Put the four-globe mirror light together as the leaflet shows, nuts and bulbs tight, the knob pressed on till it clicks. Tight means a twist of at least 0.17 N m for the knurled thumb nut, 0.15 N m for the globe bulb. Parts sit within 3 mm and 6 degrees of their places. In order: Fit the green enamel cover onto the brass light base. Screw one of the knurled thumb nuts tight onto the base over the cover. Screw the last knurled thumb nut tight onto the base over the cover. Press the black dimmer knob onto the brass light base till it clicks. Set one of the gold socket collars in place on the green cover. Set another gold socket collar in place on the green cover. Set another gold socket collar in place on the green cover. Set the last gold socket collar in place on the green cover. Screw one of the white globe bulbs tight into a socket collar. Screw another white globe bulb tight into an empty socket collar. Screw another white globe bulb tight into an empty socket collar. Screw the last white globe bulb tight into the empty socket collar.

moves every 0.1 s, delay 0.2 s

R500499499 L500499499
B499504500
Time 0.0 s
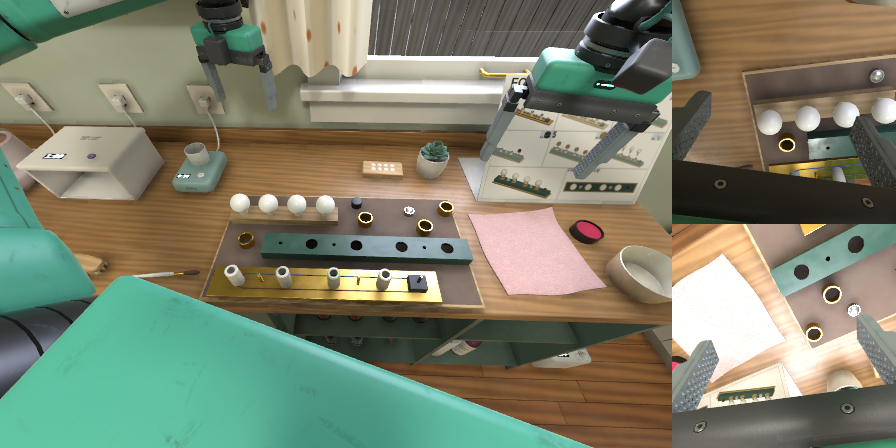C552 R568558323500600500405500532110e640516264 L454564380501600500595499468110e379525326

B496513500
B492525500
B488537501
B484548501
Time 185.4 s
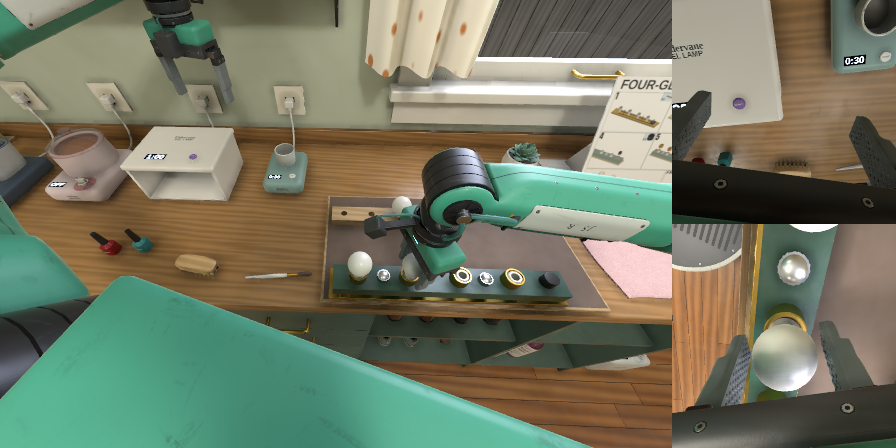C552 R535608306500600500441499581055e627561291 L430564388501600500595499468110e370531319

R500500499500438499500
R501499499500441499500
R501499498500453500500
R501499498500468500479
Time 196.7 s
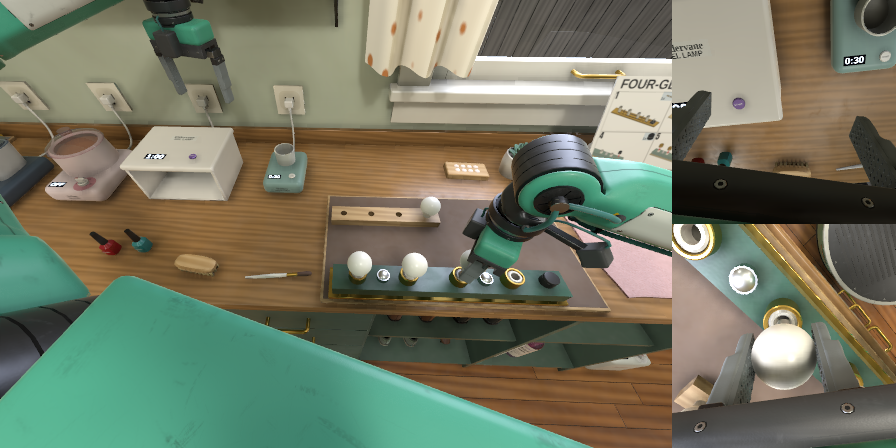C552 R560604306500600500443500418043e646560270 L430564388501600500595499468110e370531319

R500505499500524500500
R500503499501546500500e500499500
R500503499501558500500
R500503499500562500500
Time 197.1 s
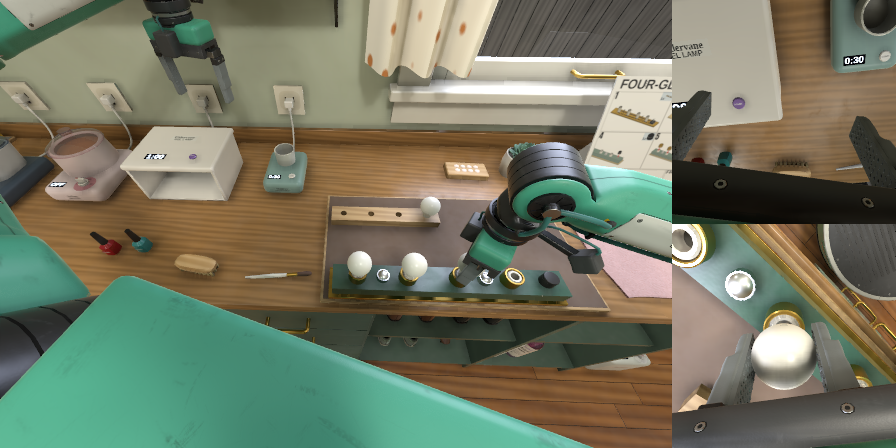C552 R561606306500600500426500432043e646561270 L430564388501600500595499468110e370531320

R500503499500562500500
R500503499500562500500e500500501
R500503499501562500500 Le502496500
R500503499501562500500
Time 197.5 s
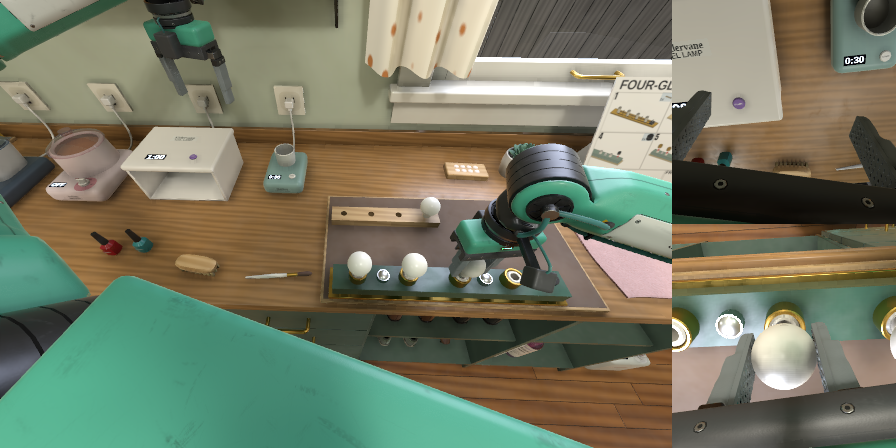C552 R560606306500600500401500513043e646560270 L430565388501600500595499468110e370532320

R500503499500562501500
R500503499500562501500
R501503499501562501500
R501503499501562501500
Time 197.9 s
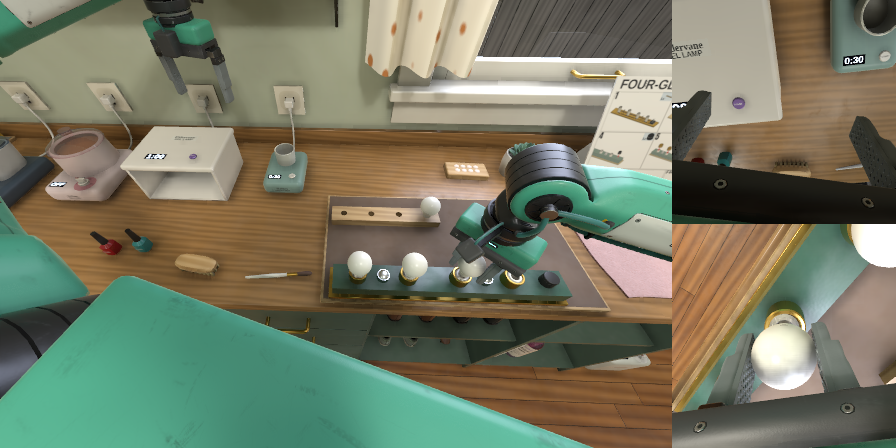C552 R560606306500600500456500590043e646560270 L430564388501600500595499468110e370530319

R501503499501562501500e501500498
R501503499501562500500
R501503499501562500500
R501503498501561500500
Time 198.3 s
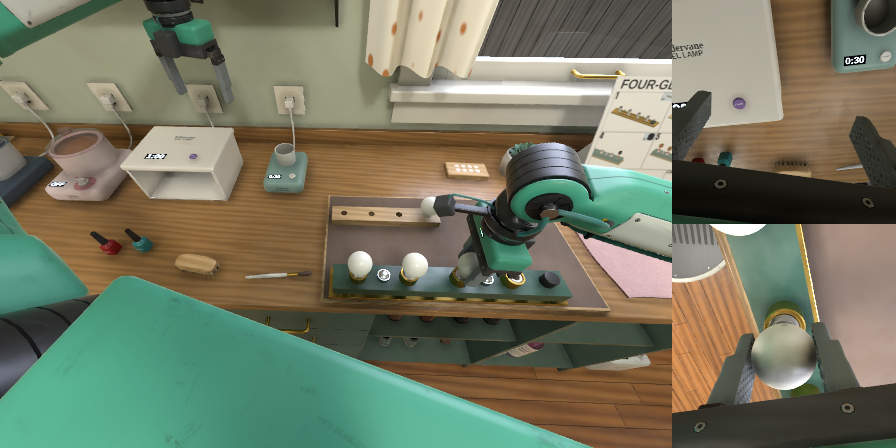C552 R560607306500600500532500595043e646560270 L430565388501600500595499468110e370530319

R501503498501561500500e501500499
R501503498501562500500
R501503498501562500500
R501503498500562500500
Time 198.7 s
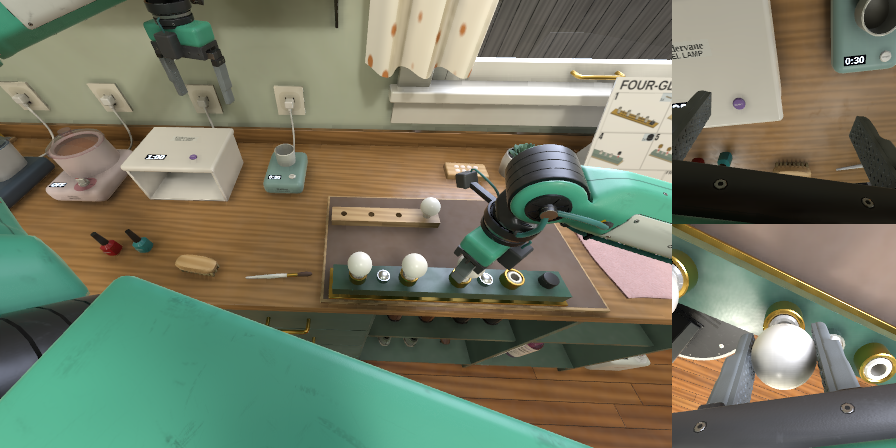C552 R560606306500600500597500526043e646559269 L430564388501600500595499468110e370530319

R501503497500562500500
R500503497500562500500e501499500
R500503497500562500500
R500503497500562501500
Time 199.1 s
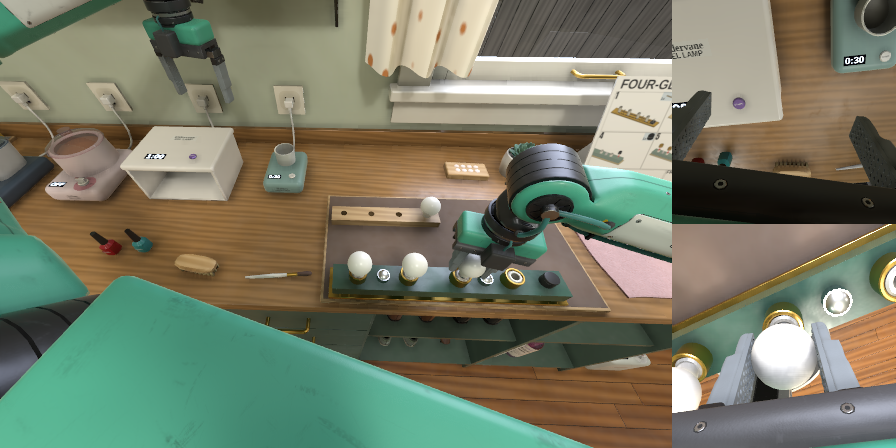C552 R561607306500600500581500442043e646560269 L430564388501600500595499468110e370530319

R500503498500562501500
R500503498500558501500
R500503498501537500500
R500503498501515500500
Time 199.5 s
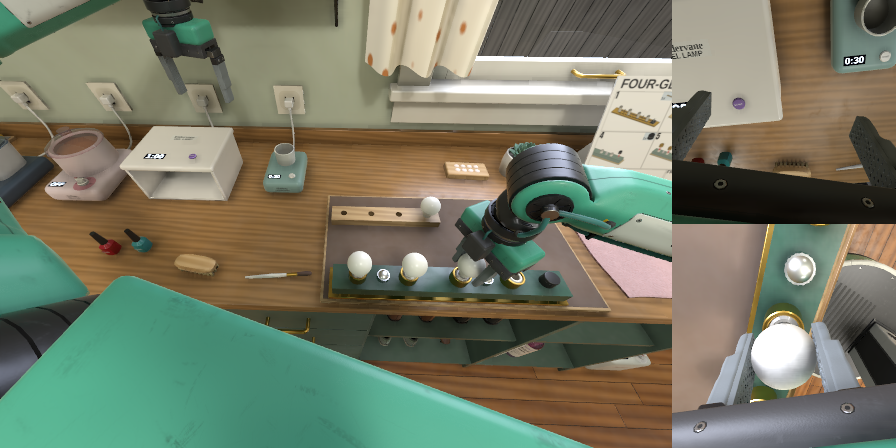C552 R561607306500600500518500402043e646560269 L430564388501600500595499468110e370530319

hold
hold
R499503498500500500512
hold
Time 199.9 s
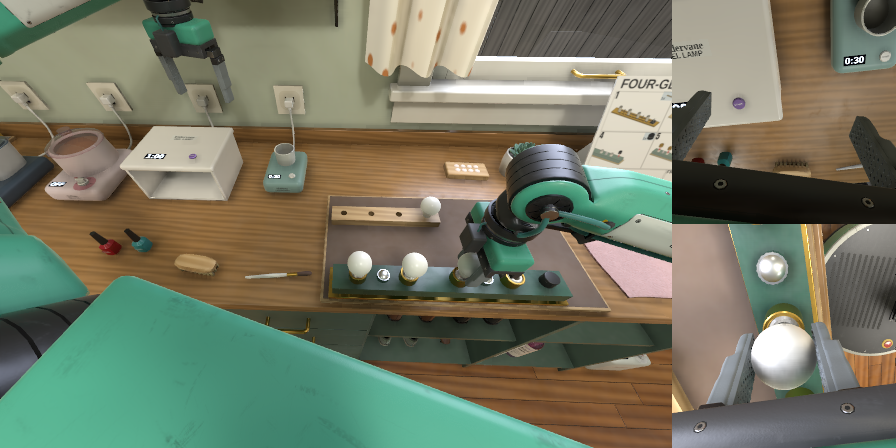C552 R561607306500600500496500400043e646560269 L430564388501600500595499468110e370530319

R500501499
hold
R501499499501496500500
R501499499500475500500e501497499
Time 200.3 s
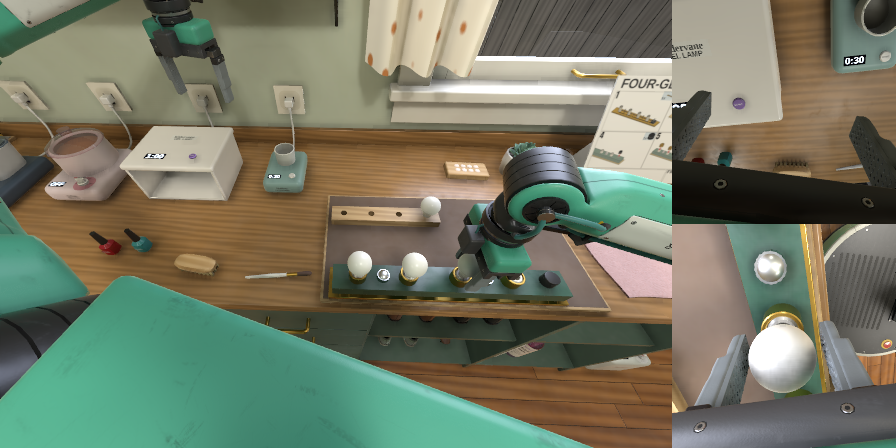C552 R560608306500600500496500400055e646560270 L430564388501600500595499468110e370530319

R500499499500453500500
R500499499500441500500
R501500498500438500500
R501499499500438500500
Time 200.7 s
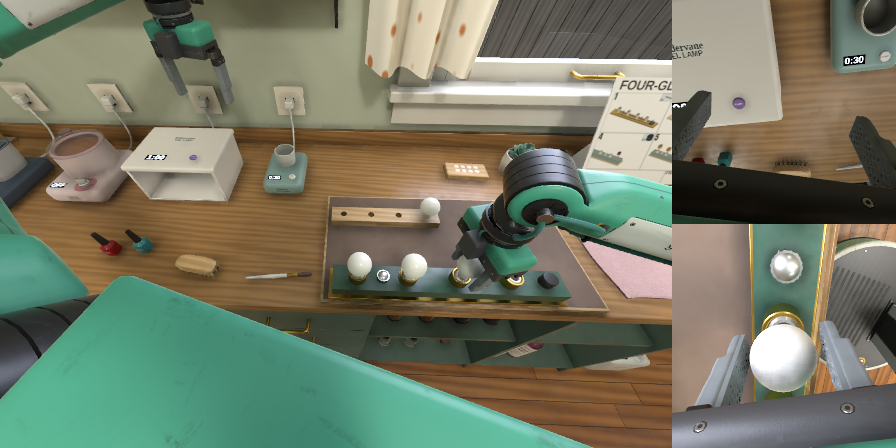C552 R560608306500600500539500408055e646561270 L430565388501600500595499468110e370530319

R501499499500438500500e500499500
R500498499500438499500
R500498499500438499500
R500498499500438500500e501499499
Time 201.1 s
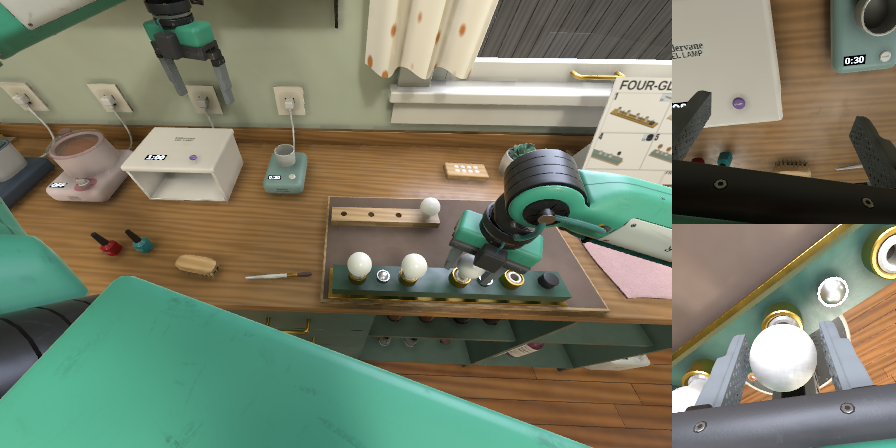C552 R560606306500600500599500484055e646559269 L430563388501600500595499468110e370530319

R501500499499438500500
R501499499500438500500
R500500499500438500500
R500499499500438500500e500500500
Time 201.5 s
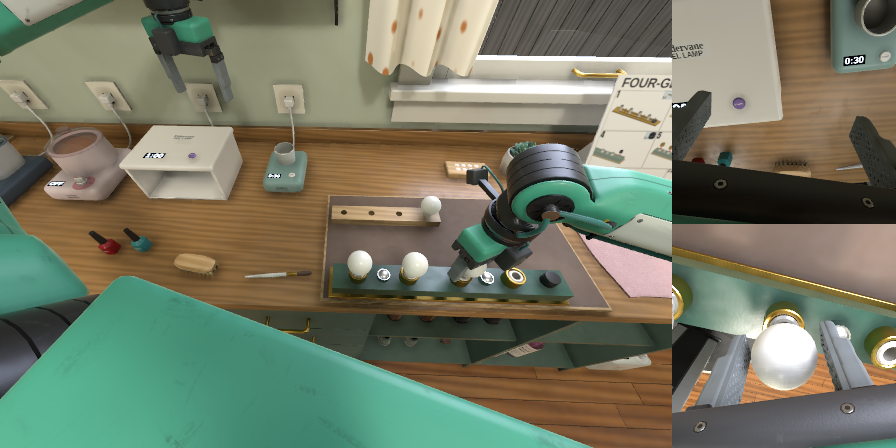C552 R560607306500600500581500558055e646560270 L430564388501600500595499468110e370530319

R500499499500438500500
R500499499500438500500
R500500498500438499500e501500500
R500499498500438499500
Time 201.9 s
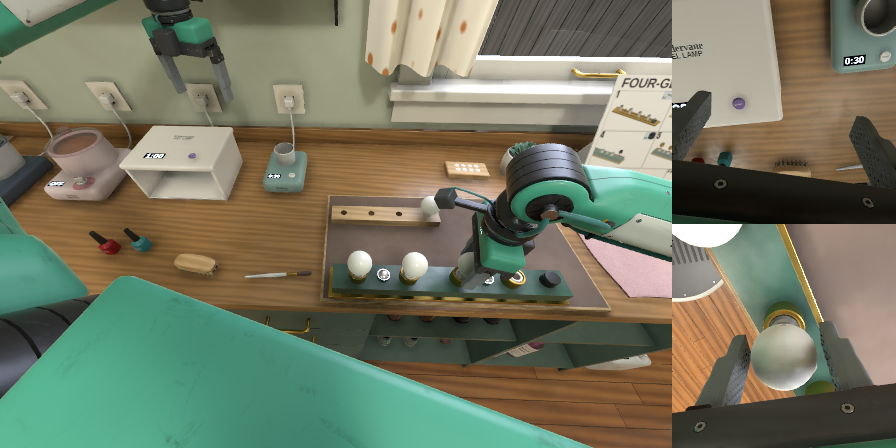C552 R560606306500600500506500600055e646560269 L430564388501600500595499468110e370530319

R500499499500438500500
R501499499499438500500
R501499499500441500500
R501499499500453499500e501498500
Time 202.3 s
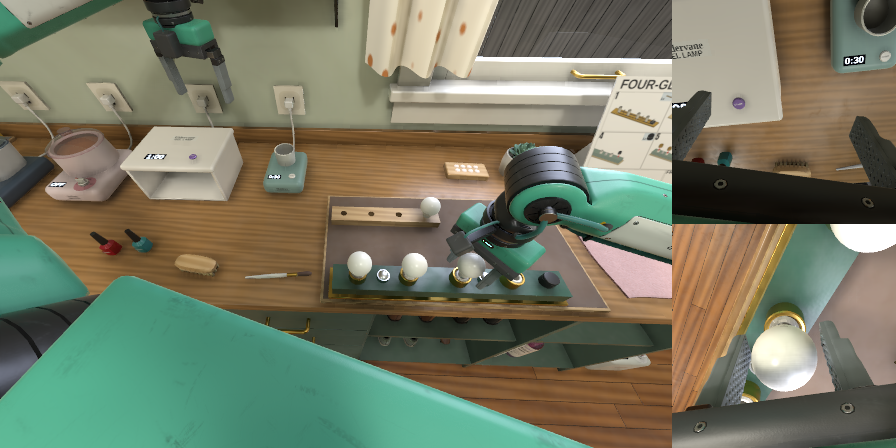C552 R560607306500600500426500567055e646561270 L430564388501600500595499468110e370530319

R500499498500468499482
R500499499500484500500
hold
R500500499
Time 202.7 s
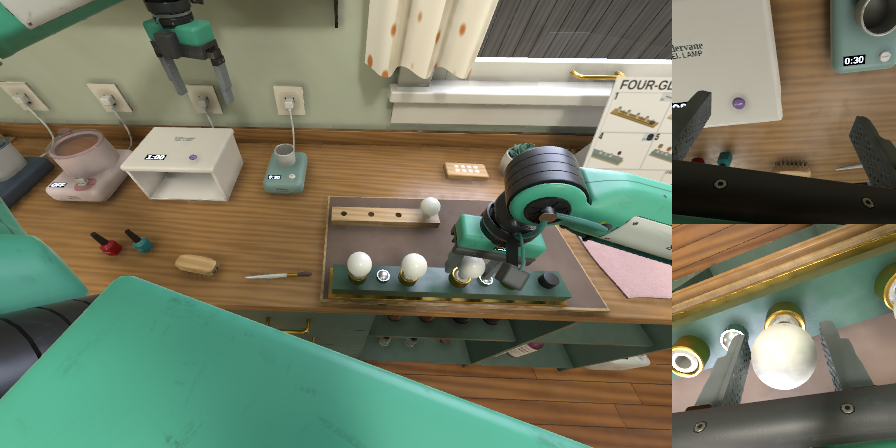C552 R560607306500600500401500513044e646561270 L430565388501600500595499468110e370530319

R500500499500504500500
R500500499500524500500
R500500499500545501500
R500500499501556501500
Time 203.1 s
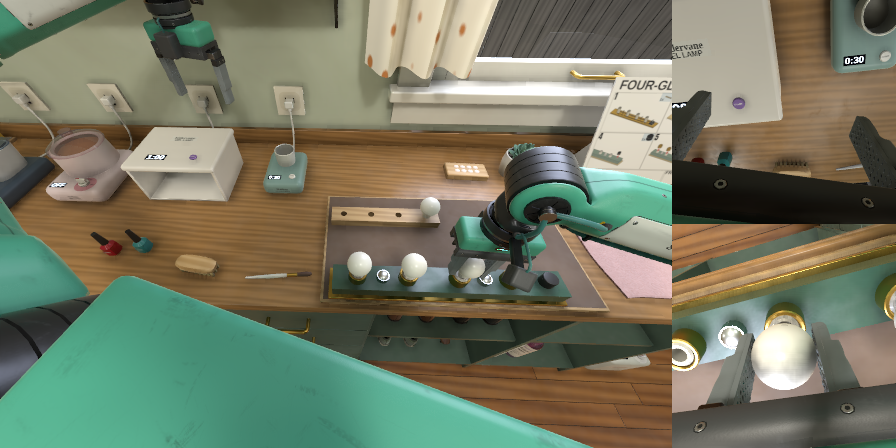C552 R560607306500600500403500524043e646561270 L430565388501600500595499468110e370530319

R500500499501558501500e499499500
R500500499501559501500
R500500499501559501500
R501500499501559501500
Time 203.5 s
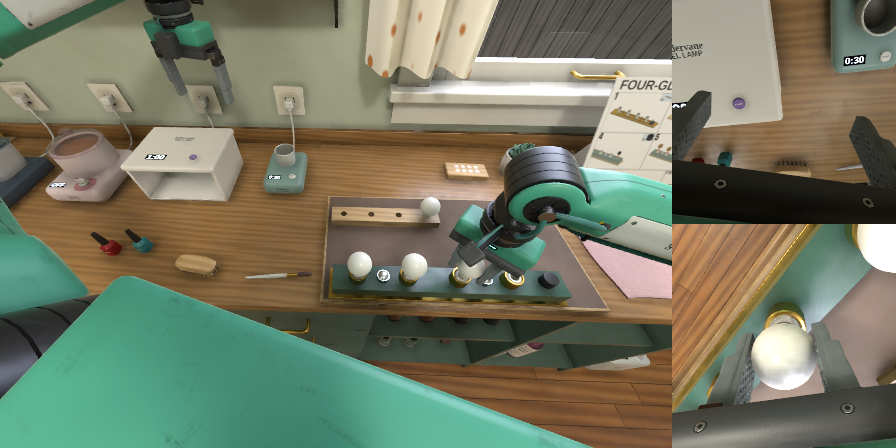C552 R560607306500600500443501582043e646560270 L430564388501600500595499468110e370530319

R501500499501558501500e501499498
R501500499501558500500
R501500499502559500500
R501500499502559500500
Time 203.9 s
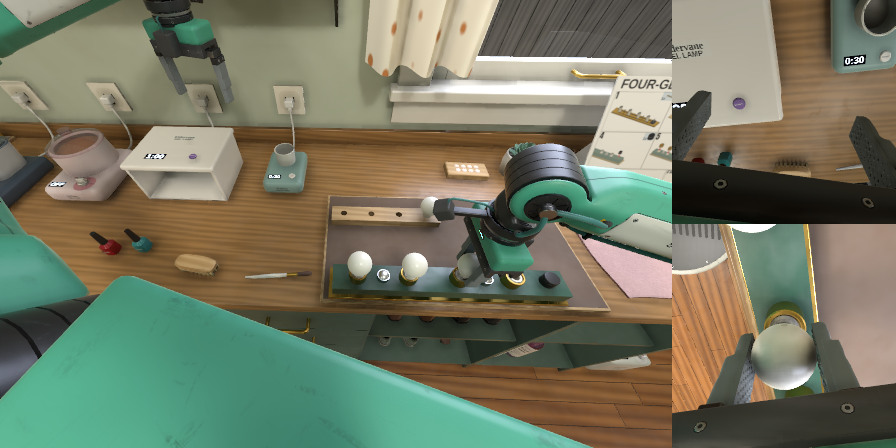C552 R560607306500600499523501597043e646560270 L430564388501600500595499468110e370530319

R501500498501559500500e499499500
R501500498501558499500
R501500498501558499500
R501500498501558499500
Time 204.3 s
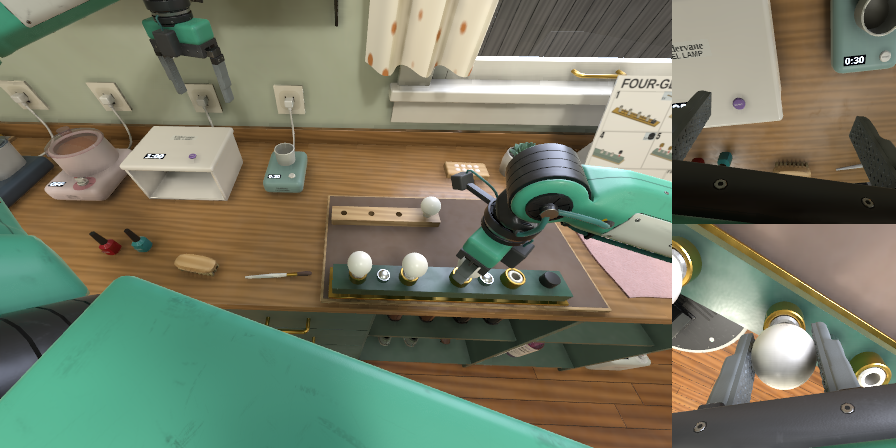C552 R560607306499600499588501547043e646560269 L430564388501600500595499468110e370530319

R501500498501559499500e501498500
R501500498500559499500
R500500497500559500500
R500500497500558500500
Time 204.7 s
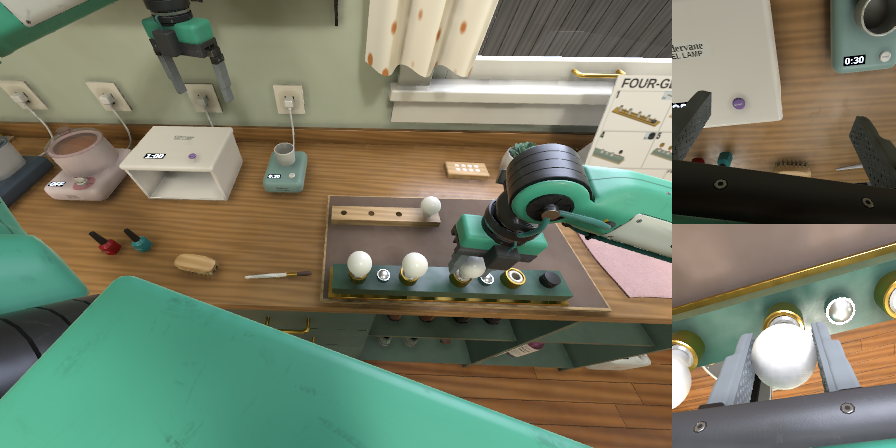C552 R560607306499600500594501465043e646560269 L430564388501600500595499468110e370530319

R500500498500558500500
R500500498500558500500e498498502
R500500498500555500500
R499500498500535500500
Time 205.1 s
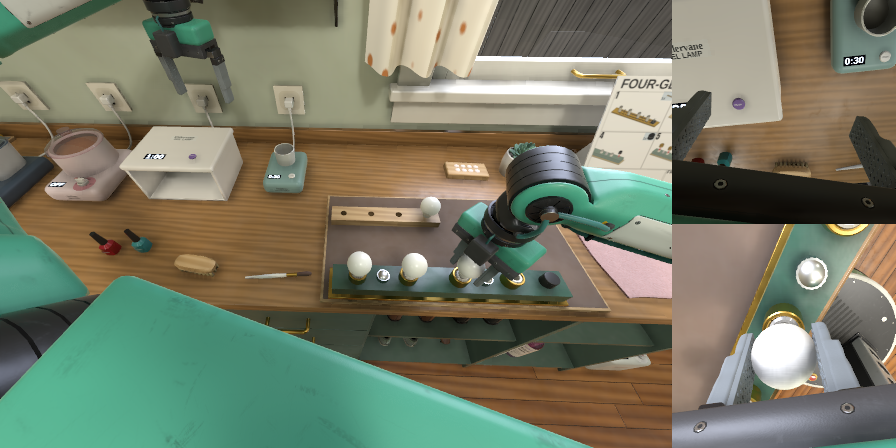C552 R560607306500600500537500407043e646560269 L430564388501600500595499468110e370530319

R499500498500514500500
hold
hold
R499500498500499500512
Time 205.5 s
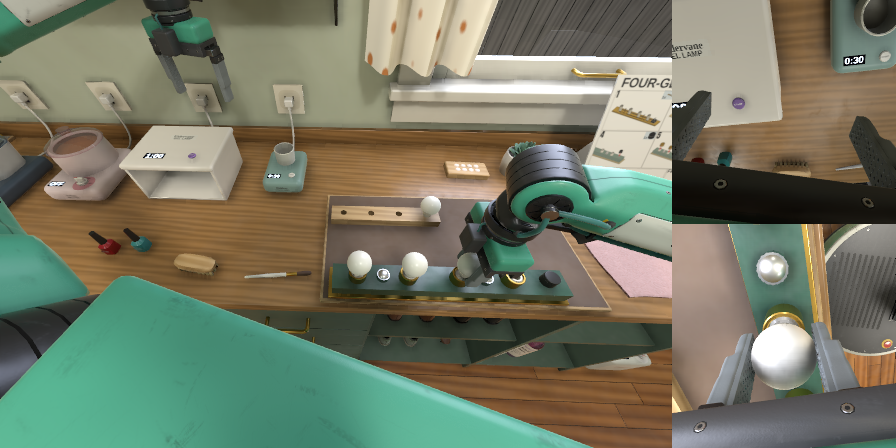C552 R560607306500600500495500400043e646559269 L430564388501600500595499468110e370530319

hold
hold
hold
R501499499500496500500
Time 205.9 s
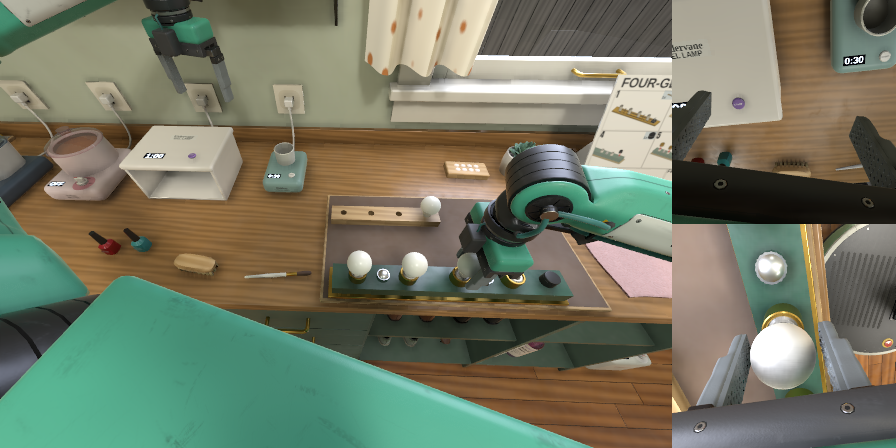C552 R560607306500600500496500400055e646559270 L430564388501600500595499468110e370530319

R501499499500475500500
R501500499500453500500
R501500499500441500500e499499500
R501499499500438500500
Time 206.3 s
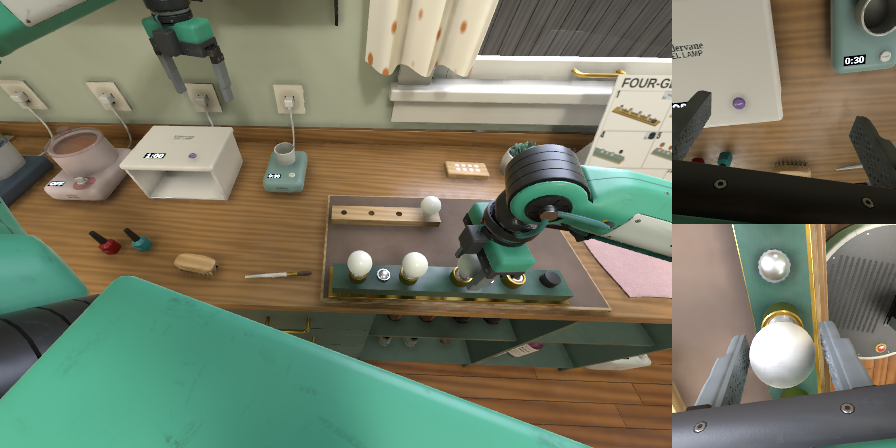C552 R560607306500600500519500402055e646560270 L430564388501600500595499468110e370530319

R501499499500438500500
R500500499500438500500
R500500499500438500500e499500501
R500499499500438500500
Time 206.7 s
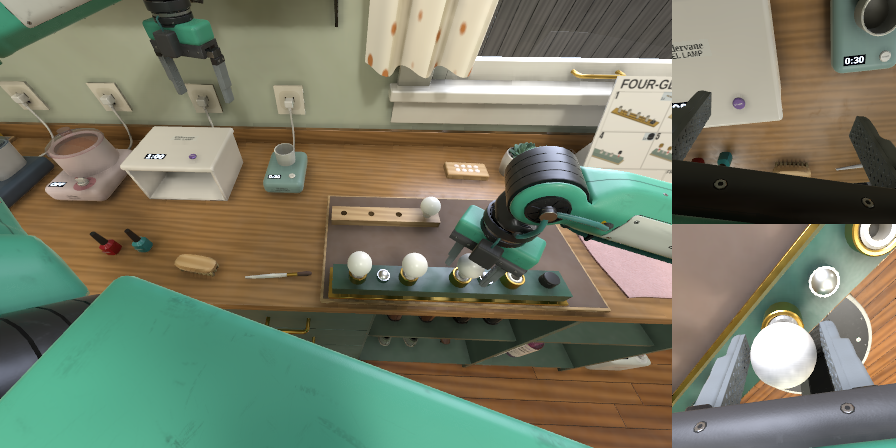C552 R560607306500600500593500462055e646560269 L430564388501600500595499468110e370530319

R501499499500438500500
R501499499500438500500
R500500499500438500500e499499501
R500499499500438500500
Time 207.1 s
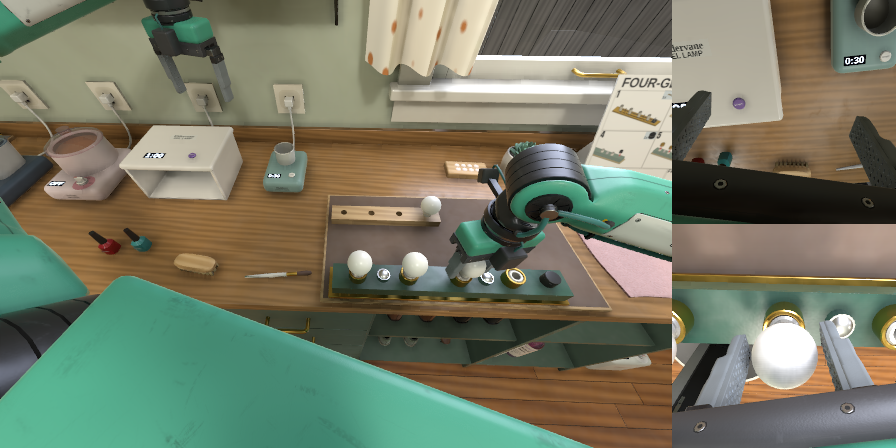C552 R560607306500600500592500539055e646560269 L430564388501600500595499468110e370530319

R500499499500438500500
R500499498500438500500
R500500498500438500500e500499500
R501500499500438500500
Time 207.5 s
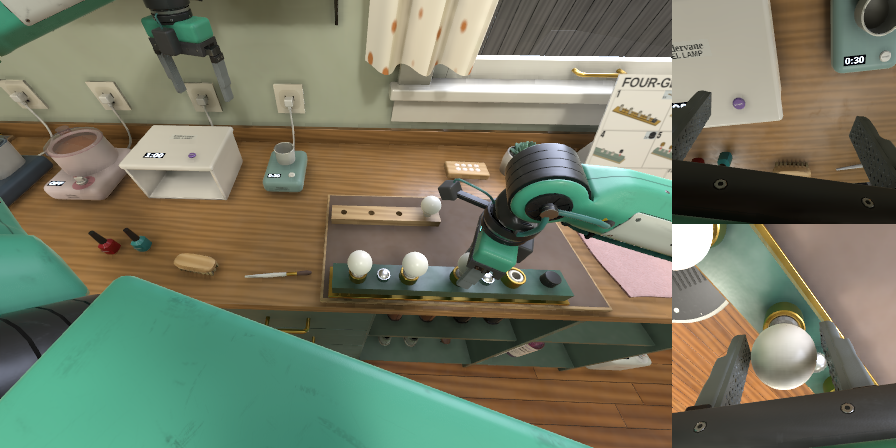C552 R560606306500600500528500596055e646560270 L430563388501600500595499468110e370530319

R501499499500438500500
R500499499500438499500
R500499498500438499500e498499502
R500500498500441500500
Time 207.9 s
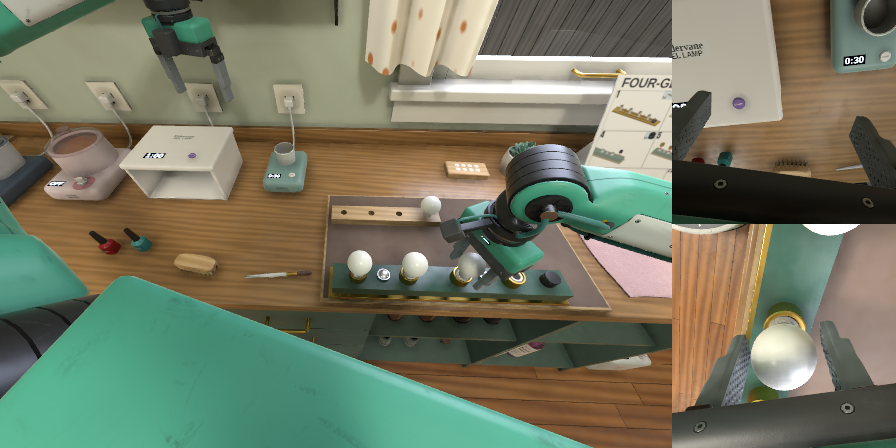C552 R560607306500600500434500575055e646560270 L430564388501600500595499468110e370530319

R501500499500453500500
R501500499500468500482
R501499499500484500500
R500499499
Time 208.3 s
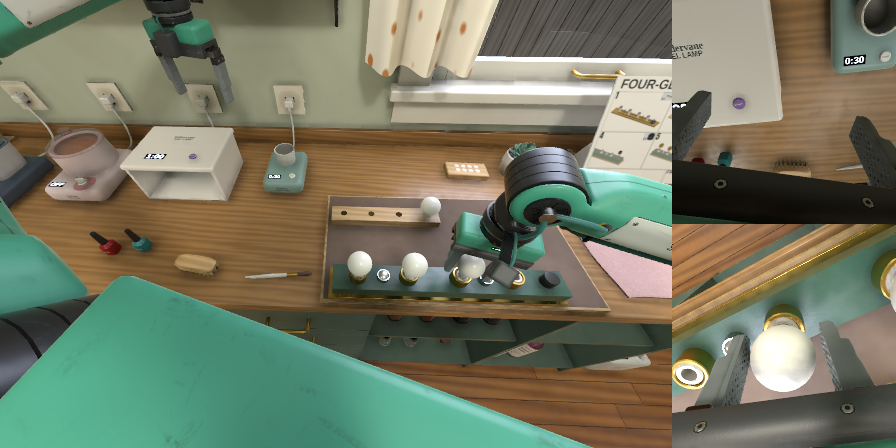C552 R560607306500600500402500520055e646561270 L430564388501600500595499468110e370530319

hold
R500499499500504500500
R500499499500523500500
R500499499500545500500e501498500
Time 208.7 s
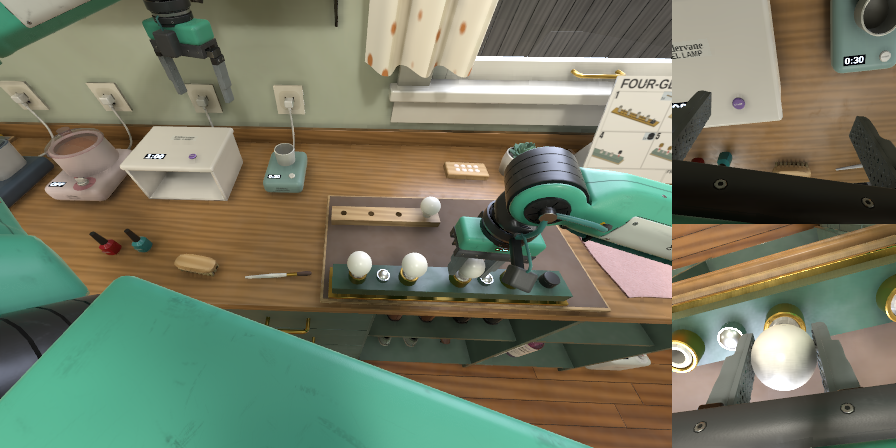C552 R560607306500600500401500512043e646561270 L430564388501600500595499468110e370530319

R500499499500556500500
R500499499501558500500
R500499499501559501500
R500499499501559501500e501499499
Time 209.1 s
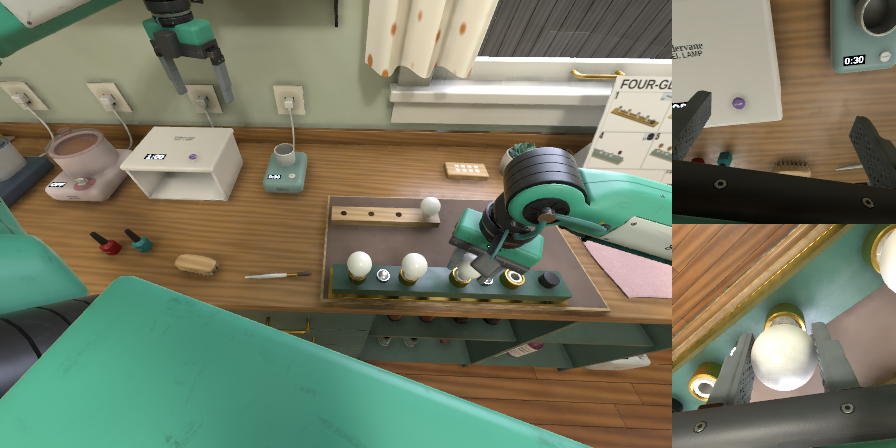C552 R560608306500600500427500568043e646561270 L430564388501600500595499468110e370530319

R500499499501559501500
R501499499501558500500
R501499499501558500500
R501499499501559500500e501499499
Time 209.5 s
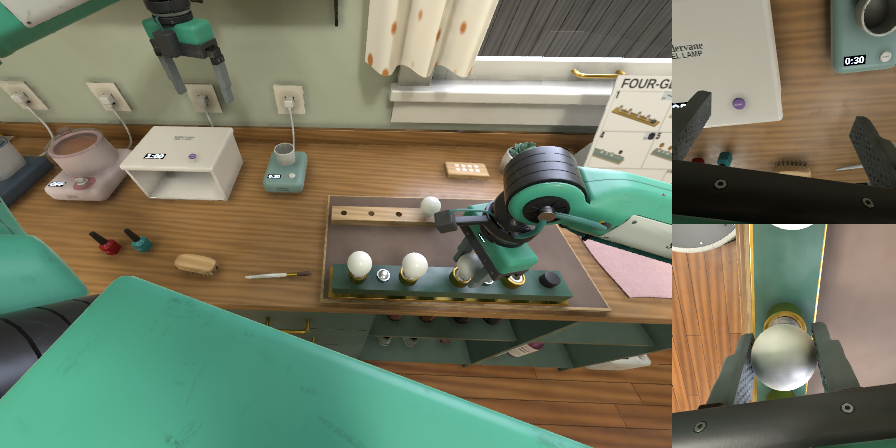C552 R560607306500600499513501599043e646560270 L430564388501600500595499468110e370530319

R501499499501559500500
R501499498501559500500
R501499498501559500500
R501499498501558500500e499498500
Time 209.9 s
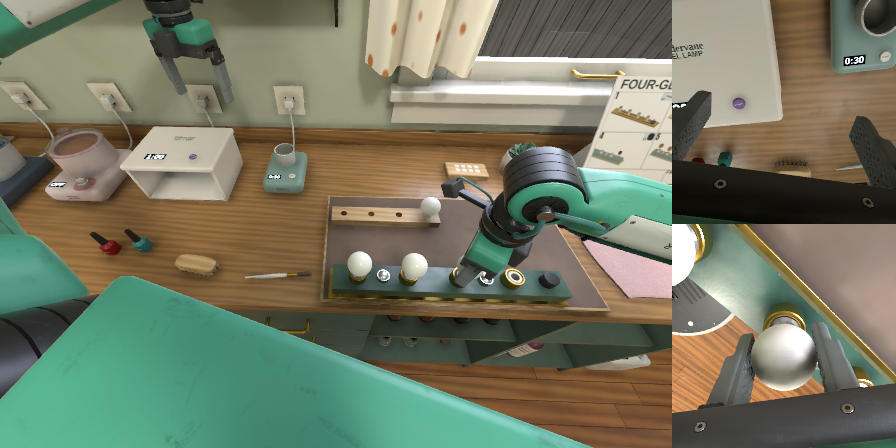C552 R560608306500600499576501565043e646561269 L430564388501600500595499468110e370530319

R500499498501558500500
R500499498501559500500
R500499498500559500500
R500499498500558500500e501498500
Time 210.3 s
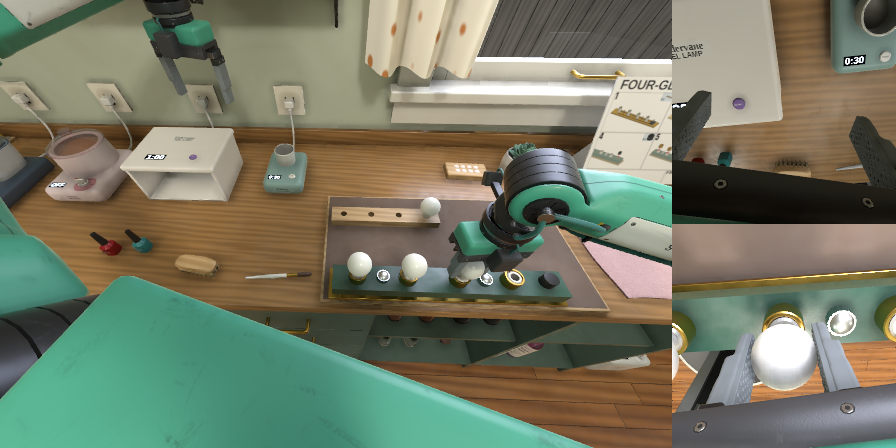C552 R560608306499600500599501486043e646561269 L430565388501600500595499468110e370530319

R500499498500558500500
R500499498500558500500
R500499498500559500500
R499499498500555500500
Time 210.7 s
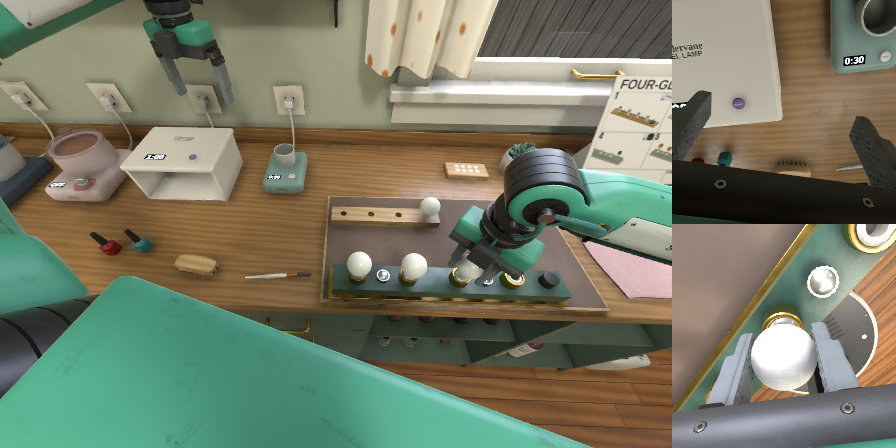C552 R560608306500600500556500417043e646560269 L430565388501600500595499468110e370530319

R499499498501535500500
R499499498501514500500
hold
hold
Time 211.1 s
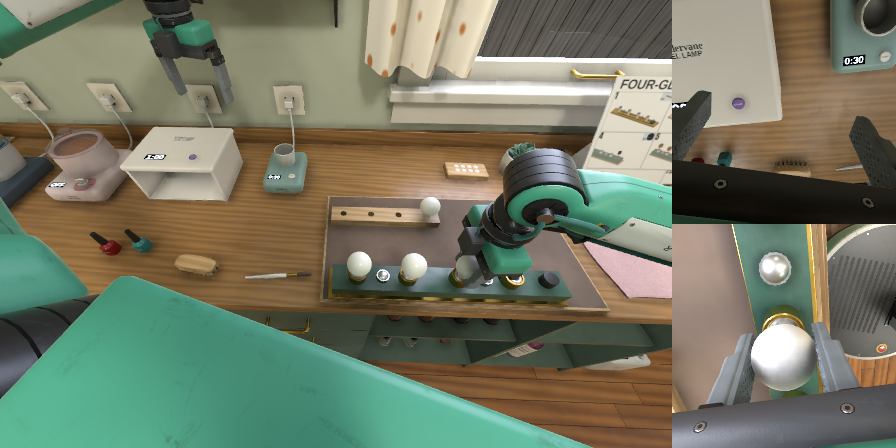C552 R560608306500600500496500400043e646561269 L430565388501600500595499468110e370530319

R499499498500499500512
hold
hold
hold
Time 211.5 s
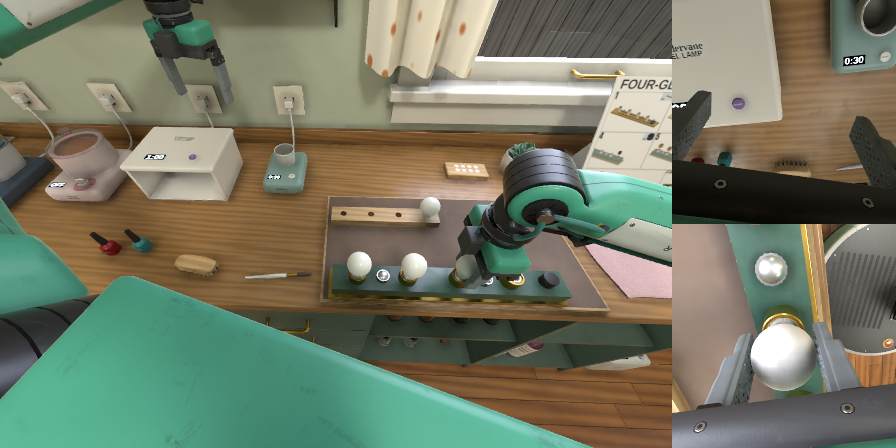C552 R560608306500600499496499400055e646561270 L430565388501600500595499468110e370530319

R501500499501496500500e501497499
R501500499500475500500e500497500
R501499499500452500500
R501499499500441500500
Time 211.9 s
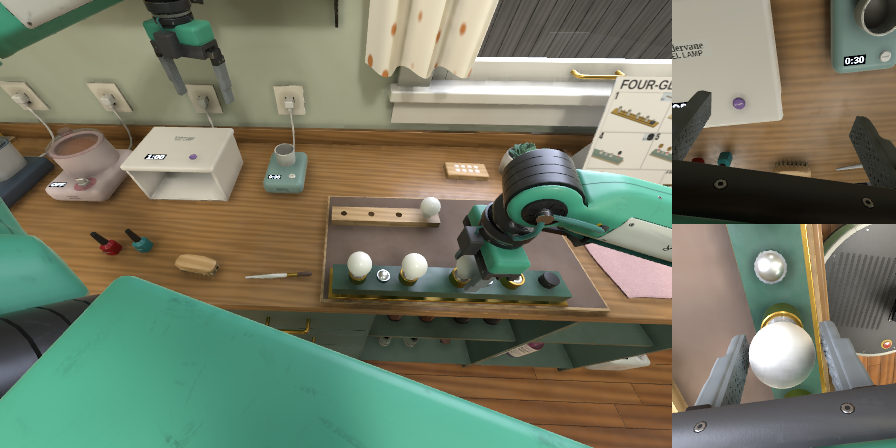C552 R560608306500600500510500400055e646560270 L430564388501600500595499468110e370530319

R501499499500439500500
R500500499500438500500e500499500
R500500499500438500500
R501499499500438499500
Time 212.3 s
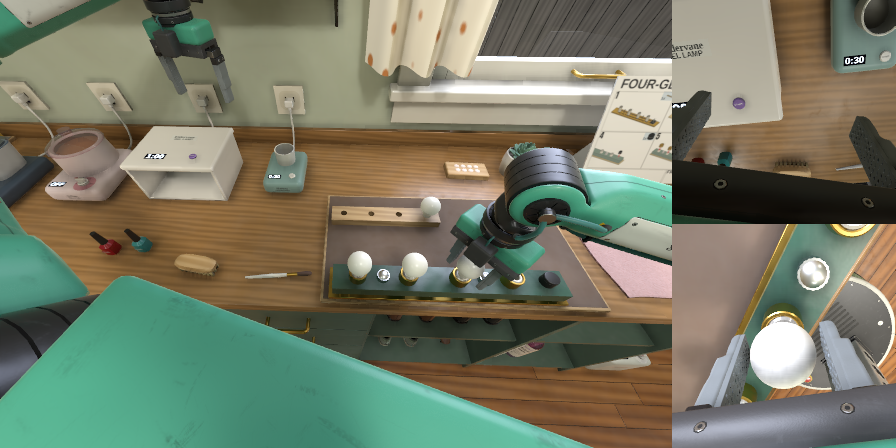C552 R560608306500600500575500434055e646560269 L430564388501600500595499468110e370530319

R501499499500438499500
R500499499500438500500
R500500499500438500500e500499500
R500500499500438500500
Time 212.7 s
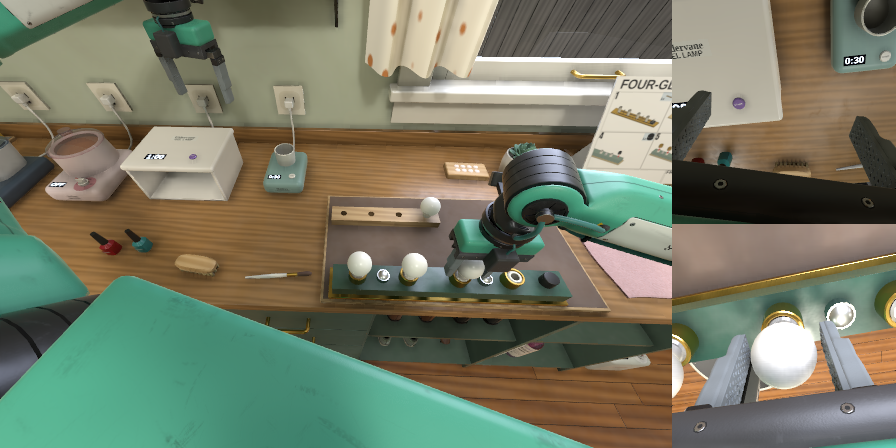C552 R560608306500600500598500517055e646561270 L430564388501600500595499468110e370530319

R500499499500438500500
R500499499500438500500
R501499498500438500500e500499499
R501499498500438499500
